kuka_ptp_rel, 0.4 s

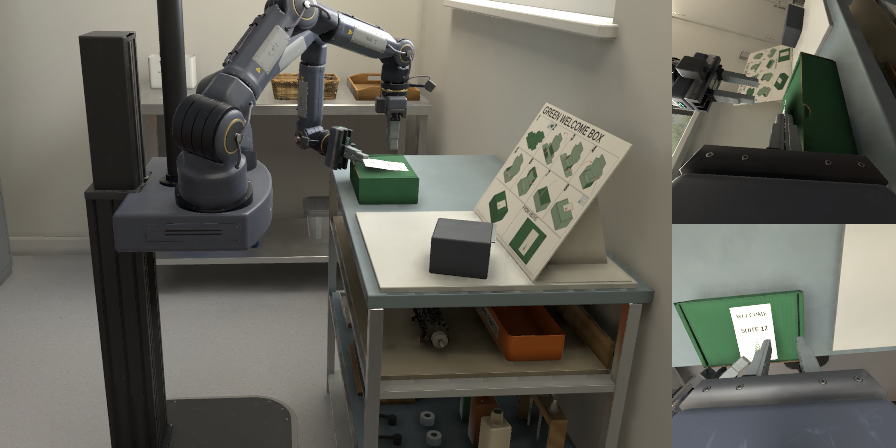R joints -59 69 -37 59 20 72 31, 480 165 151, 0 0 -100, 0 -100 0, 36. L joints 29 51 -26 114 84 91 100, 418 257 88, 60 -79 -9, -15 0 -99, 0. Torso joints 585. Base. Camera 197 -1559 554, 8 94 -34, 100 -8 2

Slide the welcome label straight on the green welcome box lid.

R: PTP_REL {A1 1.35, A2 3.99, A3 0.78, A4 -6.01, A5 0.40, A6 1.59, A7 1.75}
L: PTP_REL {A1 0.25, A2 0.11, A3 -0.17, A4 -0.71, A5 -0.73, A6 0.35, A7 0.53}
